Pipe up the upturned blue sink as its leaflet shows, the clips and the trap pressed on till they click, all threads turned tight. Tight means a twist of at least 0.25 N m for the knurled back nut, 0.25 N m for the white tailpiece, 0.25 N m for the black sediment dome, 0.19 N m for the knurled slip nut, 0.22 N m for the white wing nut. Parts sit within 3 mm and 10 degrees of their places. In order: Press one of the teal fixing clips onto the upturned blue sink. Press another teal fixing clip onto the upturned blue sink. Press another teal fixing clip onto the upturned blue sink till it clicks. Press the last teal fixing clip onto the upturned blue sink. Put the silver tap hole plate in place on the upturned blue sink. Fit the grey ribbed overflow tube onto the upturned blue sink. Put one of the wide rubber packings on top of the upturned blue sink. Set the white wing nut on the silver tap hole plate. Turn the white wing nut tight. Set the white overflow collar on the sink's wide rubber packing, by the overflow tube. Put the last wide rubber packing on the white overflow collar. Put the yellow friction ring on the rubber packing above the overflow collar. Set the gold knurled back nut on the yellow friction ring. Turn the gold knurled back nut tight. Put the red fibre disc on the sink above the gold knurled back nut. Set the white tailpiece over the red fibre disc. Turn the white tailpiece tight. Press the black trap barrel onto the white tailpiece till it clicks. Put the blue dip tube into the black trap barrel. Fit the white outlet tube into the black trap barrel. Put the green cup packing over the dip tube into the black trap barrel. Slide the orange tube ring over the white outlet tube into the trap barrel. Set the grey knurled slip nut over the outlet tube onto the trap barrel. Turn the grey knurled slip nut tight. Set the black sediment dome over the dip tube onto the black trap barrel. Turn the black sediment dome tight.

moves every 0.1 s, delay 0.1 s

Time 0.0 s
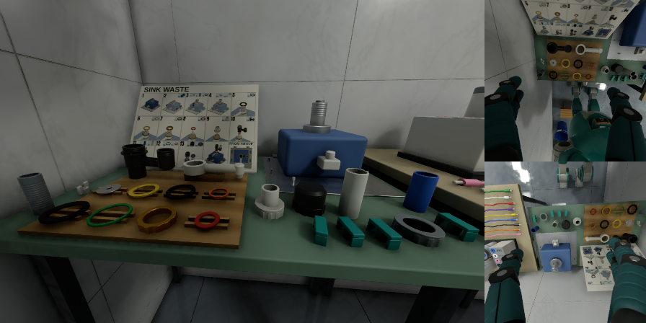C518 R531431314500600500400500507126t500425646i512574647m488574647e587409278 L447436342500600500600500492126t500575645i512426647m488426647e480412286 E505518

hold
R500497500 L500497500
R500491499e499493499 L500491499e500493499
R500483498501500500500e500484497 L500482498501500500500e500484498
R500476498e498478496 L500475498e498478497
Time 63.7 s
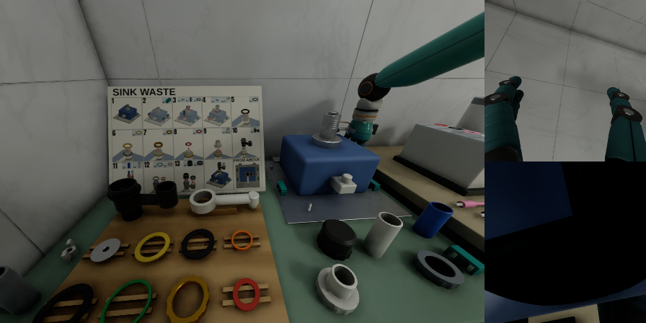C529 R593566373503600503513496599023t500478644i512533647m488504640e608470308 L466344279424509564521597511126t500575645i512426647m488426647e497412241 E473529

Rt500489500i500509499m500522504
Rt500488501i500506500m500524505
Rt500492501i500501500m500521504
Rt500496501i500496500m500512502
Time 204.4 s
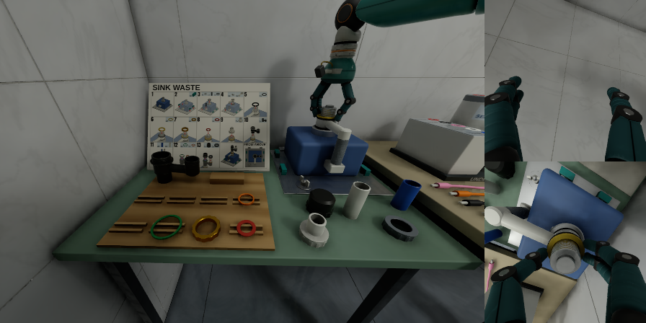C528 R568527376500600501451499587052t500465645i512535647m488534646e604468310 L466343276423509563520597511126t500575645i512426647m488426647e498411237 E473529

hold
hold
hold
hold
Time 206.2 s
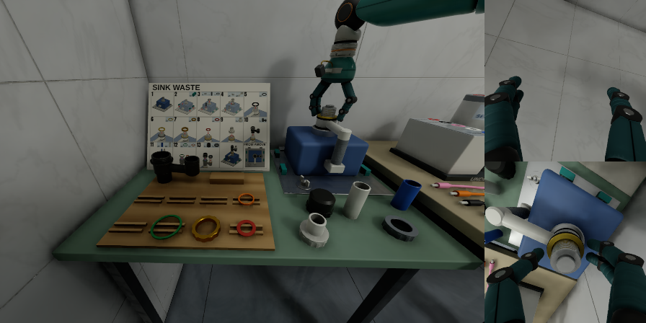C528 R567526376500600501451500587065t500458645i512541647m488540646e604467310 L466343276423509563520597511126t500575645i512426647m488426647e498411237 E473529

R475492480500498500500
R464497470500496500500
R457502463500496500500
R452504460500496500500
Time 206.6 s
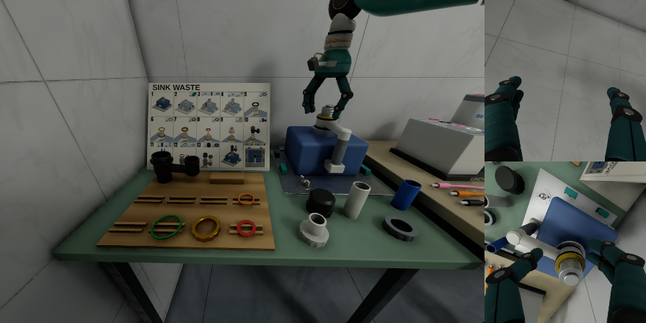C528 R555523365500600501448499585068t500457645i512542647m488542646e605467309 L466343276423509563520597511126t500575645i512426647m488426647e498411237 E473529

R451505460499496500500
R451506459499496501500e486507508
R452508460500496501500
R453512460500496500500
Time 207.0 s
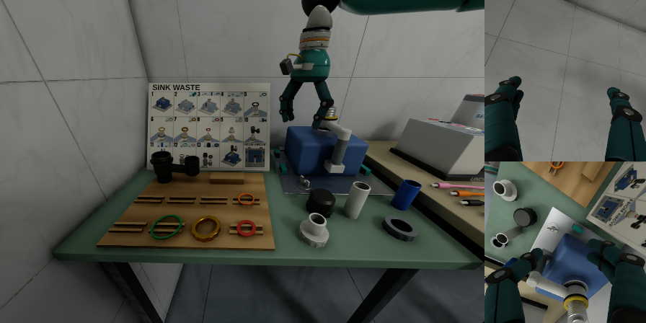C528 R534525347500600501443499582068t500457645i512542647m488542646e599471312 L466343276423509563520597511126t500575645i512426647m488426647e498411237 E473529

R454516461499496500500
R454520462499496500500
R455524463500496500500
R455525463500495500500
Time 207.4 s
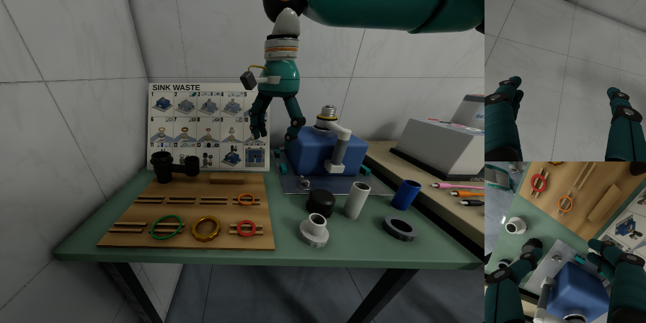C528 R514533330500600501438500578069t500457645i512542647m488542646e585480317 L466343276423509563520597511126t500575645i512426647m488426647e498411237 E473529

R455526463500495500500
R456526463500496500500e458522503
R457526464499496501500e458520500
R463526469499497501500
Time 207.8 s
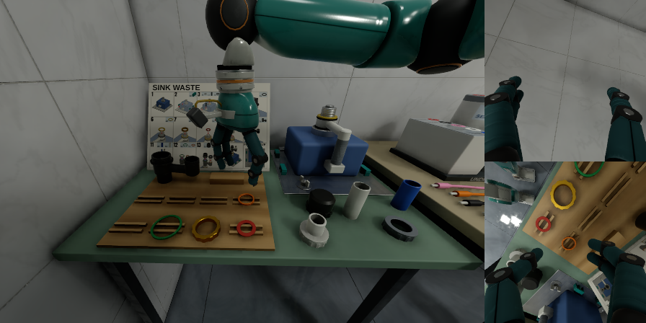C528 R495544313501600501433500574069t500457645i512542647m488542646e567490318 L466343276423509563520597511126t500575645i512426647m488426647e498411237 E473529

R472526476500498500500
R483522485500498500500
R492515493
R497508498
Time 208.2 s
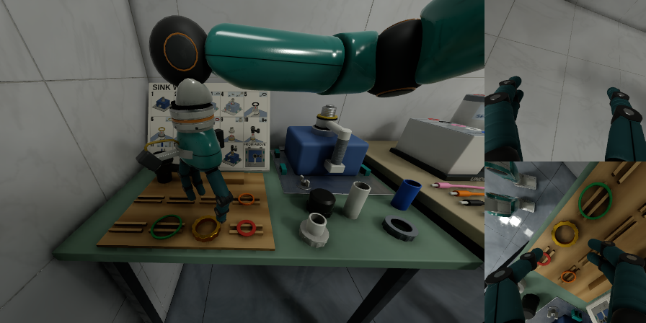C528 R484554304501600500430501572069t500457645i512542647m488542646e558496316 L466343276423509563520597511126t500575645i512426647m488426647e498411237 E473529

hold
hold
hold
hold
R500503499
